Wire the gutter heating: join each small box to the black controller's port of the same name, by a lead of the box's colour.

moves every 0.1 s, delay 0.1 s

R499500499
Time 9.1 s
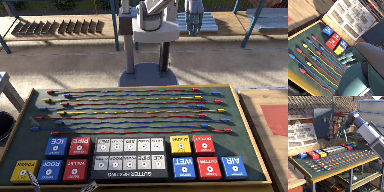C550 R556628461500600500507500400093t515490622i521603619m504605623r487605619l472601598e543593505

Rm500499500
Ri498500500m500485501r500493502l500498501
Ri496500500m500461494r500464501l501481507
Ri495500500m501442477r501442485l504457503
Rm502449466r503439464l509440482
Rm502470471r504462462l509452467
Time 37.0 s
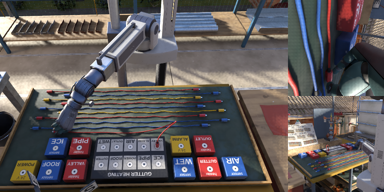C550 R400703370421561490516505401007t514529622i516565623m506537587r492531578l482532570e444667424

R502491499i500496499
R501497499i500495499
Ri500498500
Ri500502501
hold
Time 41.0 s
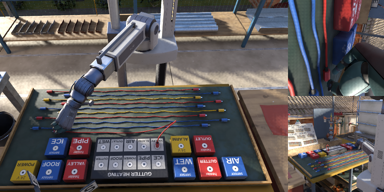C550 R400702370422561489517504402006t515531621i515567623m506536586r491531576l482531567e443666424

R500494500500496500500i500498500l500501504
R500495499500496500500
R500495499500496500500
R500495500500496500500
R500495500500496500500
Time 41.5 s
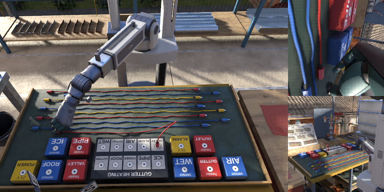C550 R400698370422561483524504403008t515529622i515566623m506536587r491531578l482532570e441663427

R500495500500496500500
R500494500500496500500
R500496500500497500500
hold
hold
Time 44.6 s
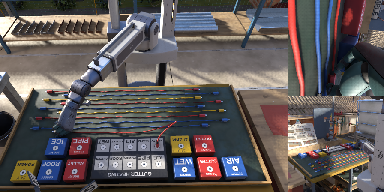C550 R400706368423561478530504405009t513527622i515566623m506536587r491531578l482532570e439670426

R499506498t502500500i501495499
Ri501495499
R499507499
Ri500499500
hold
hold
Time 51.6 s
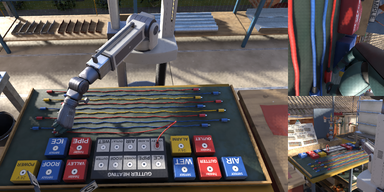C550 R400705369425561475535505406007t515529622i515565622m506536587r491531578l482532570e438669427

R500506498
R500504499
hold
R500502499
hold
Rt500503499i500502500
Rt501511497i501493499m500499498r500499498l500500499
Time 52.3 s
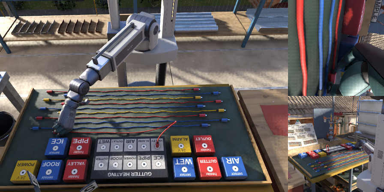C550 R400706369425561475535505406007t515529622i515566622m506536587r491531578l482532570e438670427

Rt502523492i503481495m500498496r500499496l501499497
Rt504531485i506468488m500498496l501499496
R500501500t504527485i506466486m501498496r500499496l502499496
Rt504526485m501498496r500499496l502500496
Rt504526485i506466486m500498496r500499496l501500496
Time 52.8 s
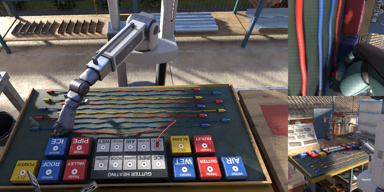C550 R400706369425561475535505406000t515540619i516563622m507534582r491530574l483531565e438670427

R500500499500500500500m500499496r500499496l501499496
Rm500499496r500499496l500499496
Rm500499496r500499496l500500497
Rm500499496r500499496l500500498
Rt505527484m500499496r500499496l500501498
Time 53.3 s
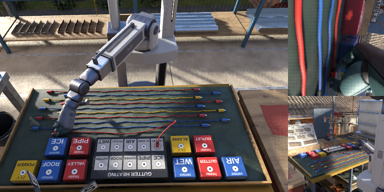C550 R400706368425561475535504406000t515540619i516563622m507532576r492528568l483530558e438670427

Rt503522489i504473490m500499496r500500496l500500498
R499499500501500500500t502514493i502481494m500499496r500500496l500500497
R499498500t502510496i502486496m500499496r500500496l500500498
R500495499t502510496i502487497m500500497
R501491499i502488497m500501498r500501498l501500501
R502486499t501514495i501487497
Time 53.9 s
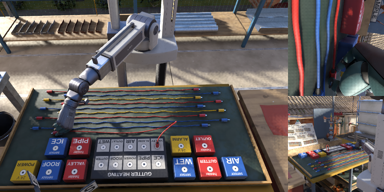C550 R400704369425561475535505406000t516538620i516562622m507531570r492528564l483531555e438668427

R502486499t501516494i501485496
R501492499
hold
hold
R506489498501502497500
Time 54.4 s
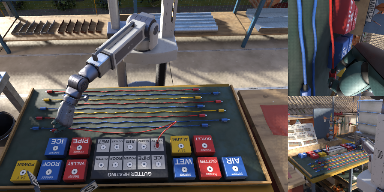C550 R400700369425561475535505406000t516538621i516562622m507532570r492529564l484531555e438665427

R511477496501504494500
R511477492502507489500
R509483489503509483500
R507486486502511479500
R507486484502513477500
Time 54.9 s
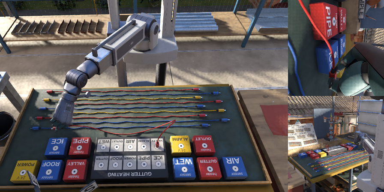C550 R405691366437576486524502403000t516538621i516562622m507532570r492529564l484531555e438650419

R509486482501513477500
R510487481499513476500
R510488479498513476500t502517493l500500502
R510488478497512476500t502520491i503481494
R511488477496512476500t503524489i504477493
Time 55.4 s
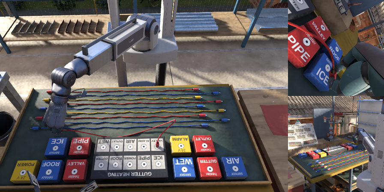C550 R412684356475597497499497400000t516538621i516562622m507532570r492529564l483531556e432639405

R510489476494512476500t503526486i505473490
R510489474493512477500t504529484i506470488
R509490473492512477500t505532481i506467486
R509490471490511477500t505534480i507466485
R507491471489511478500t505534479
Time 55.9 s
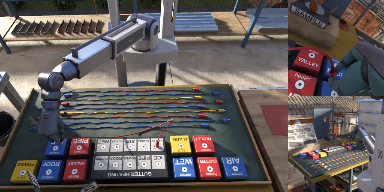C550 R419678342517598487473492404000t516539621i516561622m507532570r492529564l483531556e425637397

R506493471488511478500t505533480i507467484
R505498472487510479500t505527485i507469483
R503512479490508485500t500492504i500501500m500504517r499503514l499502515
R502515490t500496504i501498500
Rt499498503i500498500r499502511
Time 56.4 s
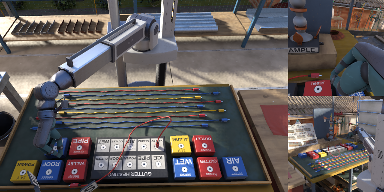C550 R423679327545582464454487412000t516544620i517556621m507533576r492530572l482531563e422646392

Rt499502501i500499500l500501504
R500500500500500500500t499503499
R500500499t499507497i500495499m500499501r500499497l501500498
Rm500499498r500499496l501499496
R500500500t499506498i501496499r500499497l501499497
R497500501t499500499i500502501m500499499l501500500
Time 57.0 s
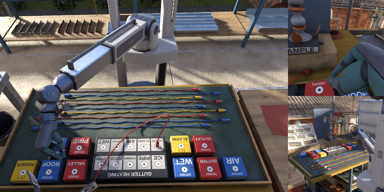C550 R423679327545582464453487412000t516542622i517553620m507536583r491531576l482532567e422646392

R494500503t499490500i499511502m500500502r500500501l500501502
R493500504t499484500i498517503m500501502r500501502
R494500503t499485500m500501503r500501502l500501502
R496500502m500501503l500500502
hold
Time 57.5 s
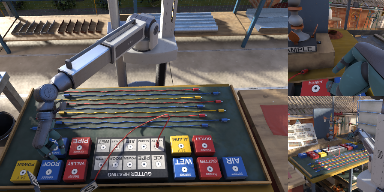C550 R420679329545582464453487412011t515527622i515569623m506536585r491531578l482532569e420646394

hold
Rt500499500l500500501
hold
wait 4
R505500495502495503500t500504500i500493499
R510501492505490507500t500506500i500492499
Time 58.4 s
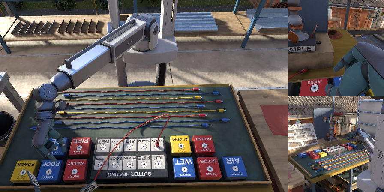C550 R421679329544583466456487411013t515525622i515569623m506537586r491531578l481532570e420646393

R513502489506487510500
R515503487506484512500t500505500i500499500
R518504485506481515500t500504500i500499500
R521504484505479517500
R521503484504478518500t500504499i500497500r500500499
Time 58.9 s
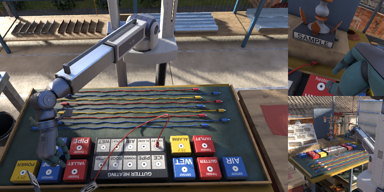C550 R429681322529595488490490401002t515532622i516563622m506537586r491531578l481532570e424641378

R521504485503478518500t501512496i501490498m500498497r500499496l501500498
R521505486501478518500t500499500i500501500m500500501r500500499l501501501
R522505486500478517500t500497501i500503500m500500501
R522505487498479517500i499505501r500500501
R521505488496478517500l500500501
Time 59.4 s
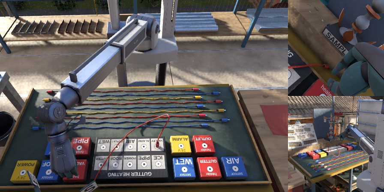C550 R440684315498600494534495406000t515534622i516562622m506536587r491532578l482532570e436638366

R521505488494478517500
R519506489493479516500
R517507491494481513500
R513508493494484510500
R510510494495489507500
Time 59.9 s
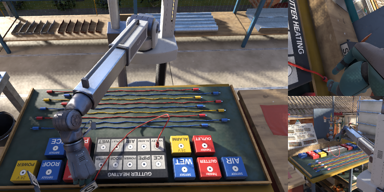C550 R449688309476595478567499426001t515533622i516562622m506536587r491531578l482532570e446642362

R506512497497493504500
R503508498498496502500
R500503499
hold
hold
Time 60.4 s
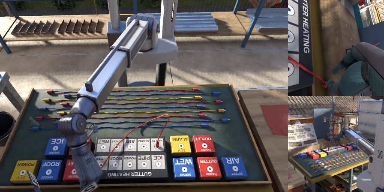C550 R450691308474593473572500431001t515533622i516562622m506536587r491531578l482532570e447645362

hold
hold
hold
R500499500
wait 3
R499506499
R498512498
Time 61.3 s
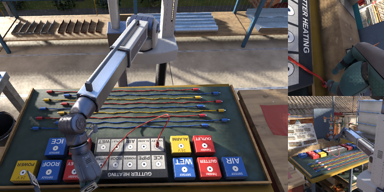C550 R450691308474593473572500431001t515533622i516562622m506536587r491531578l482532570e447646362

R498514498501501500500
R498513498
R499513497
R499513497
R499510499
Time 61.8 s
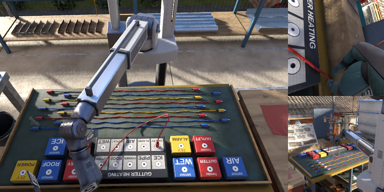C550 R450698307474593474572500430001t515533622i516562622m506536587r491531578l482532570e447652361

R499508500
R500505500
R500503500
hold
hold
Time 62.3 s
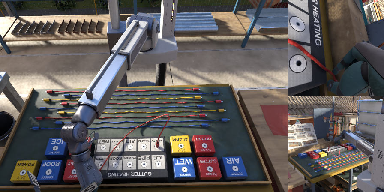C550 R449702307474593474572500430001t515533622i516562622m506536587r491531578l482532570e446655361

hold
Rt500504500i501497499
Rt500505500i501495499
Rt500505500i500497500
Rt500504500i499504501
Rt500504500i499504501
Rt500504500i500499500
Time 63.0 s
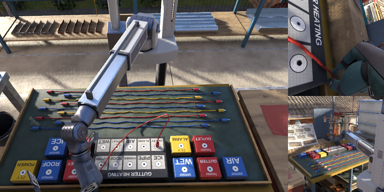C550 R449702307474593474572500430000t515539622i516561622m506536587r491531578l482532570e446654361

Rt500505500i501496499
Rt500506499i501495499
hold
Rt499507499i500499500
hold
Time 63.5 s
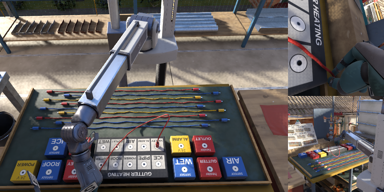C550 R449702307474593474572500430000t516540623i517558621m506537587r491531578l482532570e446654361

Ri500497500
Rt499507498i500496499
Ri500495499
Ri501495499
hold
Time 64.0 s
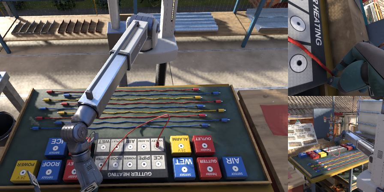C550 R449702307474593474572500430000t516540624i517557621m506538588r491531578l482532570e446654361

hold
Ri500496499
hold
Rt499504498
Ri501496499
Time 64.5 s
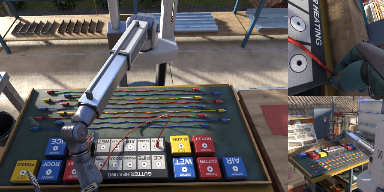C550 R449702307474593474572500430000t516540624i517556621m506538588r491531578l482532570e446654361

hold
Rt499504498i501496499
hold
Ri500496499
Rt499503499i500496499
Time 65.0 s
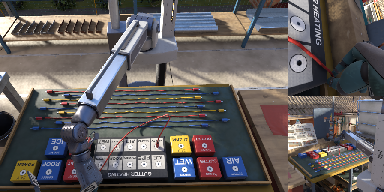C550 R449702307474593474572500430000t516539623i517554621m506537587r491531578l482532570e446654361

hold
Ri501496499
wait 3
Rt499507497
Rt500512495i501491497m500498497r500499497l501500498
Rt500514494i501490496m500498496r500499496l502499496
Rm500498496r500499496
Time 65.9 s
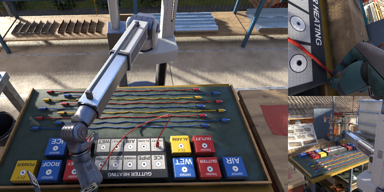C550 R449702307474593474572500430000t516539623i517553620m506536586r491531577l482532569e446654361

Ri502490497m500498496r500499496l502500496
Rm500498496r500499496l502499496
Rt500514494i502489496m500498496r500499496l501499496
Rt500515494m500498496r500499496l501499496
Ri501489496m500499496r500499496l500500497
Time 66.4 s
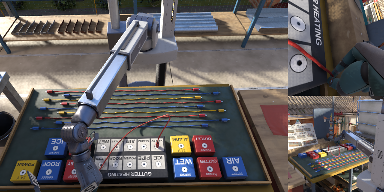C550 R449702307474593474572500430000t517540623i518553620m506535582r492529572l484530562e446654361

Rt500516494i502488496m501499496r500499496l500500497
R500498500i502487495m501499496r500499496
R500493501t500517493m500499496r500500496l500500498
R500489502i502487495m500499496r500500496
R500488502t501518492i503486494m500499496l501501499
